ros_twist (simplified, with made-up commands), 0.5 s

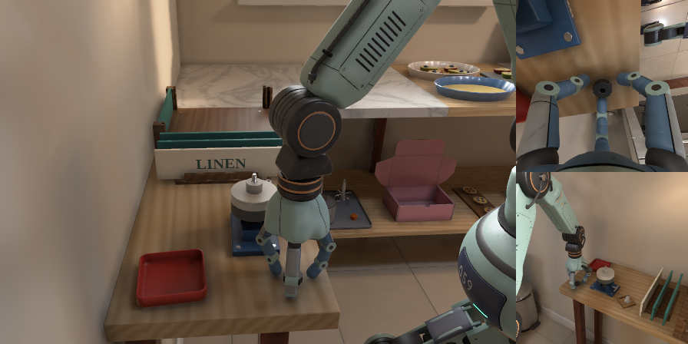R 402 82 15, 0 0 -100, -74 67 0, 45, tips 0 -29 146, 29 17 146, -25 15 147. Base. Camera 501 572 456, -8 -88 -47, -100 8 1

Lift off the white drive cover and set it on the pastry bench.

twist: {linear: {x: 0.000, y: -0.001, z: 0.149}, angular: {x: 0.00, y: 0.00, z: 0.00}}
gripper: {position: 0.043}
thumb: {thumb_x: 0.000, thumb_y: 0.000, thumb_z: 0.000}
index: {index_x: -0.007, index_y: -0.003, index_z: 0.000}
middle: {middle_x: 0.000, middle_y: 0.000, middle_z: 0.000}
cmd_vel: {linear: {x: 0.000, y: 0.000}, angular: {z: 0.000}}
